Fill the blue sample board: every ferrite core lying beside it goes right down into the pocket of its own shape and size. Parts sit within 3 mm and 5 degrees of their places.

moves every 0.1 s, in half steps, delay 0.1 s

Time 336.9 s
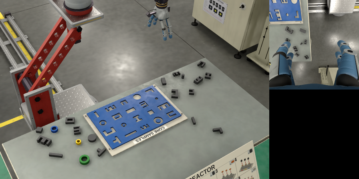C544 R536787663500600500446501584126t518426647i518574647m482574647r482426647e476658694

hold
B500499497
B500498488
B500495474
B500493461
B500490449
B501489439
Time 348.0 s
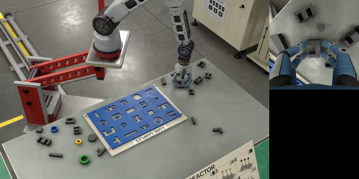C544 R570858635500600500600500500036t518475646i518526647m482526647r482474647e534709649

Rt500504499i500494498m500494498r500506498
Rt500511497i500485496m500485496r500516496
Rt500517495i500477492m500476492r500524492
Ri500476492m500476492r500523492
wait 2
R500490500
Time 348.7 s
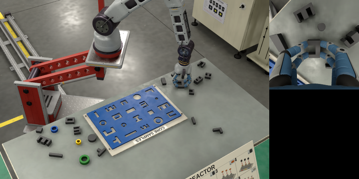C544 R570858635500600500600500500031t518477646i518523646m482523646r482477646e534709649

R496478498i500478492m500478492
R485460485500504500500
R468448470500510500500
R442456447502518501500
R423476428502522501500
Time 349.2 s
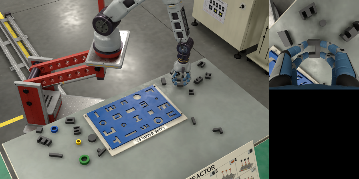C544 R567851632500600500600500497031t518477646i518523646m482523646r482477646e528704649

R410492417500526500500
R409496414498526499500
R408500416500526500500
R408500416500526500500
R409500414499528502500
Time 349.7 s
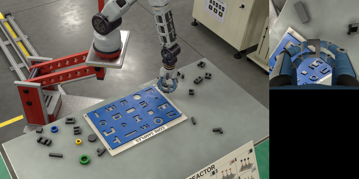C544 R545848612501600500597500476031t518477646i518523646m482523646r482477646e515699636

R408498413499528502500
R409500414499528502500
R408500416499526502500
R409500414499526502500
R408500413499526502500
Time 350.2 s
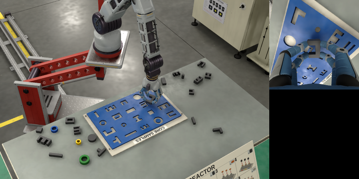C544 R520848589500600501587500451031t518477646i518523646m482523646r482477646e497700620

R408500413500526500500
R409500414500526500500
R409498414497528501500
R409500414499528502500
R409500414499526502500
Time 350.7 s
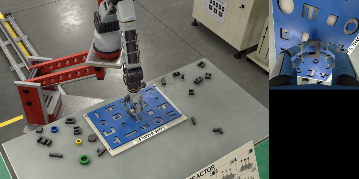C544 R499848569501600501575500434031t518477646i518523646m482523646r482477646e485702611

R409500414499526502500
R412504418499526502500
R418508423499524502500
R439516443499518502500
R462522464497512501500
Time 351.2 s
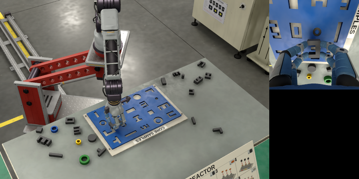C544 R476849548500600501558500419031t518477646i518523646m482523646r482477646e471708601

R484520483
R494512495
R500504500500500500500
hold
R500500500
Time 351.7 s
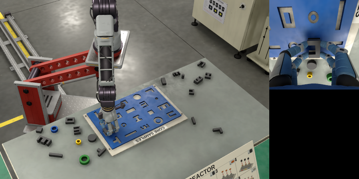C544 R471853543500600500554500416031t518477646i518523646m482523646r482477646e468712597

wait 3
R500502500
R500504500
R500506500
R500508500
R500510500
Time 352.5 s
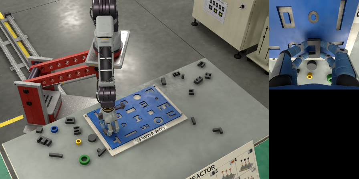C544 R471853543500600500554500416031t518477646i518523646m482523646r482477646e468713597

R500508500
hold
hold
hold
R500502500t500508498i500489497m500489497r500511497
Rt500499500i500499500m500499500r500501500
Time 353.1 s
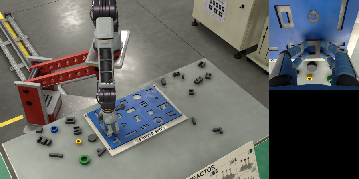C544 R471855543500600500554500416031t518476646i518523646m482523646r482476646e468714596

Ri500501500m500501500r500499500
hold
R502504501t500500499i500501500m500501500
Rt500499500i500501500m500501500r500499500
Rt500496500i500506500m500506500r500496500
Rt500495500i500508500m500507500r500494500
R500502500t500497500i500508500m500508500r500494500
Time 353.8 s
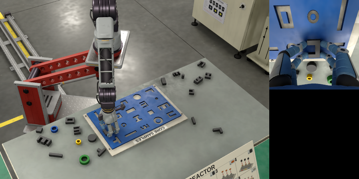C544 R471855543500600500554500416037t518473646i518525646m482525646r482474646e468714596

Ri500506500r500494500
R500500500t500497501i500507501m500508501r500493501
R500494500i500507501m500507501r500494501
R489482494t500497500m500506501r500495501
R471468487i500501500m500501500r500499500
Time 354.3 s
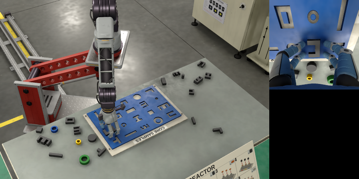C544 R471855543500600500554500416053t518467647i518536647m482536647r482465647e468714596

R443468475i500497500m500497500r500502500
R417478461
R396492453
R387498448
R388502451
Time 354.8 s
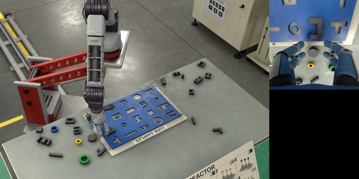C544 R452849535500600500554500416053t518466647i518535647m482535647r482465647e455715595

R392504452
R410508460
R438512472
R467514485
R486512493
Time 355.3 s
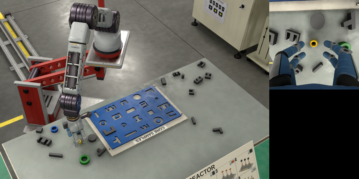C544 R431850526500600500554500416053t518466647i518535647m482535647r482465647e445722592

hold
hold
hold
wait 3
R502516501t500504500i500496500m500496500r500504500
R504530502t500507500i500493500m500493500r500508500
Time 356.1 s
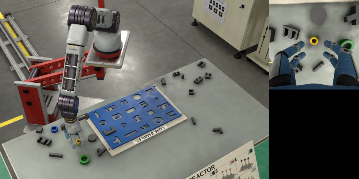C544 R429852525500600500554500416053t518466647i518535647m482535647r482465647e444723591

R504534502t500510500i500490500m500490500r500510500
R502524501t500510500i500489500m500489500r500511500
Rt500507500i500488500m500488500
R500504500t500505500i500494500m500494500r500506500
Rt500501500i500498499m500498499r500503499
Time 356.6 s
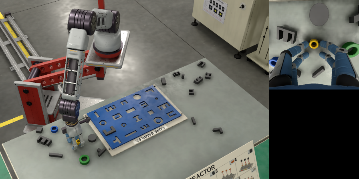C544 R430858525500600500554500416027t518479647i518522647m482522647r482478647e444727589

Rt500506498i500492497m500492497r500509497
Rt500512495i500483493m500484493r500517493
Rt500514495i500480492m500482493r500518493
hold
Rt500514496i500480493
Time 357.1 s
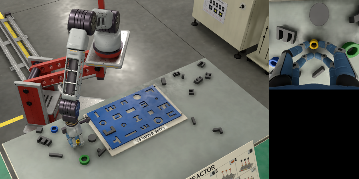C544 R430858525500600500554500416020t518482646i518518646m482506642r482494642e444727589

Rt500512495i500482493m500495498r500505498
Rt500511496i500484494m500497499r500504499
Rt500509496i500487495m500499500r500501500
Rt500508498i500489497m500501501r500499501
Rt500507498i500490497m500502501r500498501
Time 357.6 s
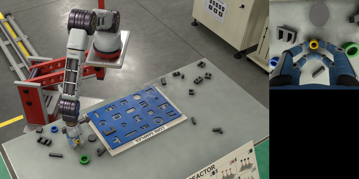C544 R430858525500600500554500416021t518482646i518518646m482507642r482493643e444727589

R500496500t500511497i500485495m500497499r500503499
R500486500t500514494i500480492m500492496r500509496
R511470506t500514494i500479492m500491496
R531452514t500516494i500477491m500491496r500510496
R559450529m500491496
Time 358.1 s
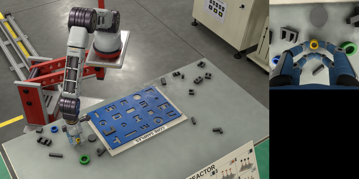C544 R431854526500600500554500416020t518483646i518518647m482506642r482494643e445725590

R588466544
R609486555
R618496559
R618498559t500516493i500476490m500490495r500510495
R618500559
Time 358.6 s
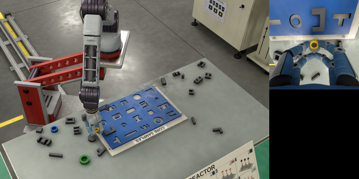C544 R455848538500600500554500416020t518483647i518518647m482506642r482495643e457713597

R616502558t500517493i500475490m500489495r500511495
R611506556
R593510546
R565520532
R534522518
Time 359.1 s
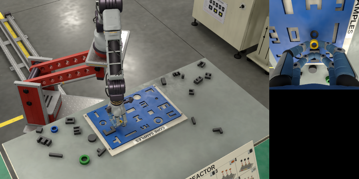C544 R482849551500600500554500416020t518483647i518518647m482506643r482495643e474708602

R514518507
R504510502
hold
hold
hold
hold
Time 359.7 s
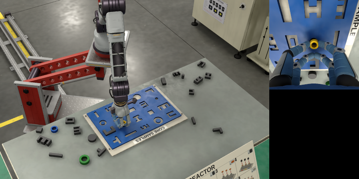C544 R485853552500600500554500416020t518483647i518518647m482506643r482495643e477710601

R500500500
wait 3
R501502503
R501504503
R502508501
R500510500
R500510500
hold
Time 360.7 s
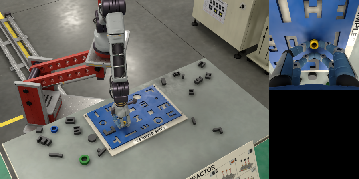C544 R485854552500600500554500416020t518483647i518518647m482506643r482495643e477710600

R500504500
hold
hold
Rt500513495i500481493m500491496r500509496
R500504500t500505499i500493498m500497499r500503499
Rt500499500i500501500m500501500r500499500
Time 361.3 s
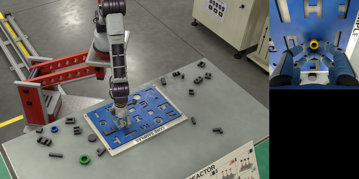C544 R485855552500600500554500416020t518482647i518518647m482506643r482494643e477711600

hold
Rt500500499i500501500
Rt500500499m500501500r500499500
Rt500498500i500504501m500503500r500497500
Rt500495500i500507500m500509501r500491501
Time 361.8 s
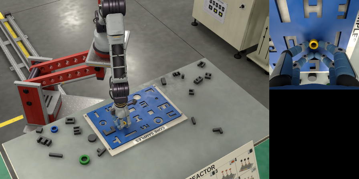C544 R485855552500600500554500416024t518479647i518519646m482508643r482492643e477711600

Rt500495500i500508500m500511502r500488502
Rt500495500m500510503r500489503
R500500500t500496500i500506501m500508502r500492502
R500496500t500493500i500508501m500508501r500492501
R496488498t500494500i500510501m500509501r500491501
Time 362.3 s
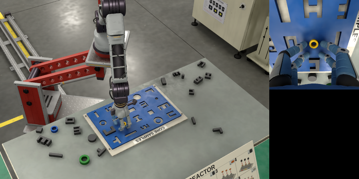C544 R485855552500600500554500416037t518473646i518526646m482521646r482479646e477711600

R482476491t500498500i500505500
R465466481t500501500i500499500r500496500
R439472466t500502500
R419484456i500497500
R407496449
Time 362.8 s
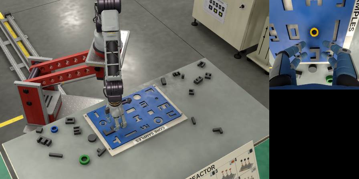C544 R476849548500600500554500416045t518470646i518530647m482529647r482471647e472708601

R404498450
R407502449500498500500
R414506453
R435512464
R457514478
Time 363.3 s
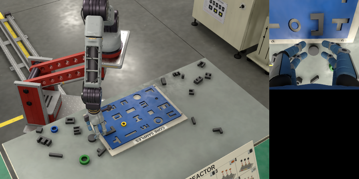C544 R454849536501600500555500416043t518470646i518530647m482529647r482471646e459714596

R480512490
R493508496
R500504500
hold
hold
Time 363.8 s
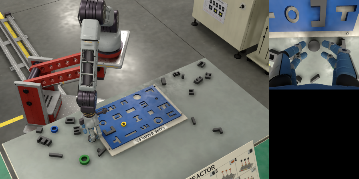C544 R450852534500600500555500416043t518470646i518530647m482529647r482471646e455717594

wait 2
R500516500
R500530500
R500534500
R500522500
R500512500
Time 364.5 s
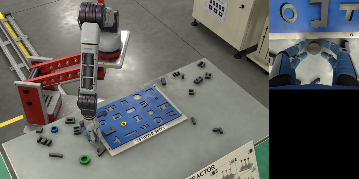C544 R450857534500600500555500416043t518470646i518530647m482529647r482471646e455720592

hold
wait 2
Rt500503500i500496500m500496500r500503500
Rt500507500i500492500m500493500r500507500
Rt500509500i500490500m500490500r500510500
Rt500505500i500494500m500495500r500505500
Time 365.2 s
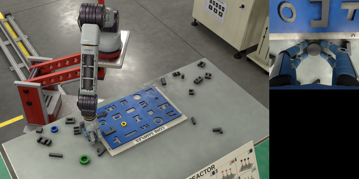C544 R450858534500600500555500416033t518475646i518524647m482524647r482475647e455720591

Rt500505500i500494500m500495500r500505500
Rt500502500i500496499m500496499r500504499
Rt500506498i500490497m500489497r500510497
Rt500510496i500485494m500484494r500516494
Rt500511496i500484494m500483494r500517494
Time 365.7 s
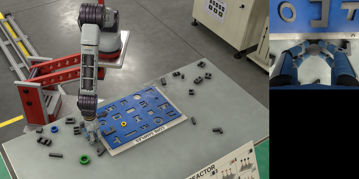C544 R450858534500600500555500416022t519481646i518518646m482519646r482480646e455720591

Ri500485494m500484494
Ri500485494m500484494r500517494
Rt500510496i500484493
Rm500483493r500518493
R500498500t499511496i500483493
R502490501m500482493r500519493
R504478505i500483493r500519492
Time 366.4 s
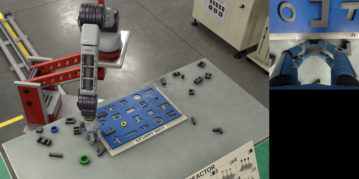C544 R450858534500600500555500416020t519482646i518517646m482518646r482481646e455720591

R515460519t500511496r500520492
R531448541i500482493
R554458569t500513495i500480492m500479491r500522491
R572476592
R580492605t499513495
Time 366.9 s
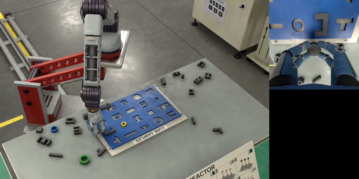C544 R456849541500600500555500416019t519482646i518517646m482518646r482481646e459711599

R581496608
R584500607
R584498607
R583498609
R581498608
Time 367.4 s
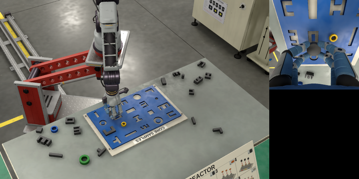C544 R479848570500600500555500416019t519482646i518517646m482518646r482481646e474699612

R581500608
R582500606500500500500
R581504603
R574506595
R556516574
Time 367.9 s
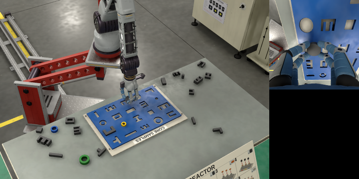C544 R498848595500600499555499416019t519482646i518517646m482518646r482481646e487695621

R536524548
R518522521
R508514506
hold
hold
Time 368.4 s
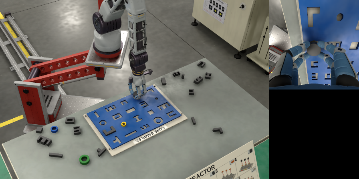C544 R506852606500600500555500416019t519482646i518517646m482518646r482481646e496697623

hold
R500500500
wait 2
R500500500
R500502500
R501504498
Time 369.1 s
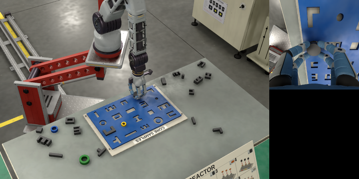C544 R506853606500600500555500416019t519482646i518517646m482518646r482481646e496698623

R501508498
R500510500
R499510502i501481492m501480491r501523490
R500508500
hold
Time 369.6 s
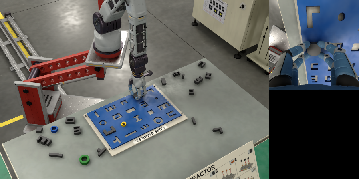C544 R506855606500600500555500416019t519482646i518517646m482518646r482481646e498700620

hold
R500500500i501481492m501480492r501522491
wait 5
Rt499509497i501487496m501487496r501515495
R499498502t500502499i500497499m500497499r500504499
Rt500499500i500501500m500501500r500499500
hold
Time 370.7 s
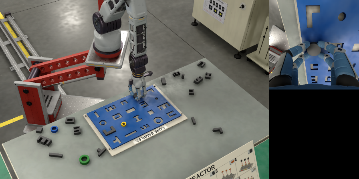C544 R506855606500600500555500416021t519482646i518518646m482519646r482480646e498700620

Rt500499500
Rt500499500i500500499m500500499r500499500
Rt500496500i500503500m500503500r500497500
Rt499493500i500508500m500507500r500493500
Rt499493500i500509500m500508500r500493500
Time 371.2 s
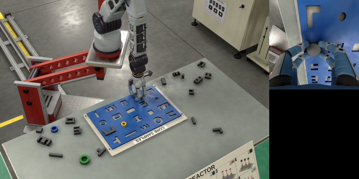C544 R506855606500600500555500416026t519478646i518520646m482521646r482478646e498700620

Rt500497500i500505500m500505500r500497500
R500496500t500498500i500503500m500503500r500498500
R502490501500498500500t500496500i500505500m500505500r500496500
R511482508500490500500t500495500
R530472525500474500500
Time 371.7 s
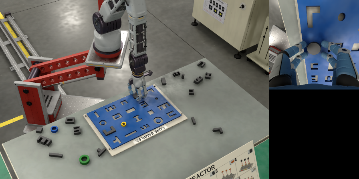C544 R506854606500600500555500416042t519471646i518529646m482529646r482471646e497699621

R554470548500454500500r500498500
R579480568500432500500
R596492584502418501500
R602498589502412501500
R602500589501412498500
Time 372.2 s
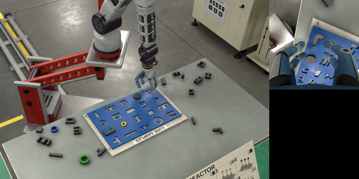C544 R524849621499600500589500455049t519467646i518532646m482532646r482468646e509695639

R600504586501414498500
R585508576501426498500
R563514553503448499500
R534514529503470499500
R514512512
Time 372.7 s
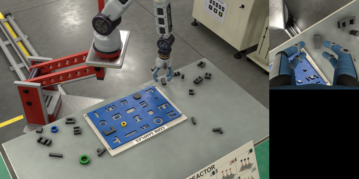C544 R544850638500600500599500512049t519467646i518532646m482532646r482468646e520697650

R503506504
R500504500500500500500
hold
hold
hold
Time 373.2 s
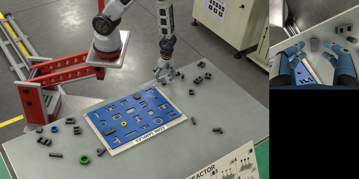C544 R545852640500600500598500518049t519467646i518532646m482532646r482468646e522698650

hold
R499514502500502500500t500503500i500497500m500497500r500503500
R498528504500504500500t500506500i500494500m500494500r500507500
R498532504t500509500i500491500m500491500r500510500
R499522502t500510500i500489500m500489500r500511500
R500512500t500511500i500489500m500489500r500511500
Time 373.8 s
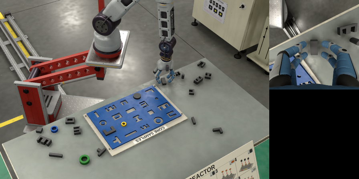C544 R545856640500600500599500516038t519473646i518527646m482527646r482474646e526702649

Rt500502500i500497500m500497500r500504499
Rt500507498i500490497m500490497r500511496
Rt500512495i500482493m500482493r500518492
Rt500515494i500479491m500478491r500522491
R500500500
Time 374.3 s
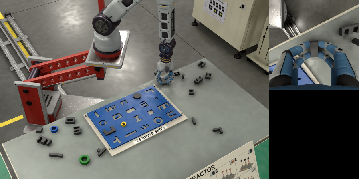C544 R545858640500600500599500516018t519483645i518517645m482517646r482483645e527703649

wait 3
R500490500
R497478496500502500500
R485460481500510500500
R468450461500522500500
R447456434500538500500
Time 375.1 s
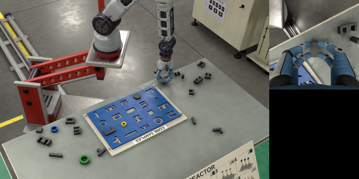C544 R544854639500600500599500513018t519483645i518517645m482517645r482484645e523700649

R431476412500550500500
R420492398500556500500
R417498396500558500500
R415500395499558502500
R416500393499558502500
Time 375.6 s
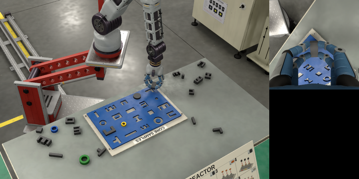C544 R525848615501600501595499468018t519483645i518517645m482517645r482484645e504695633

R418500394499560502500
R418502394499560502500
R420506398499556502500
R424508404499552502500
R443516427499540502500
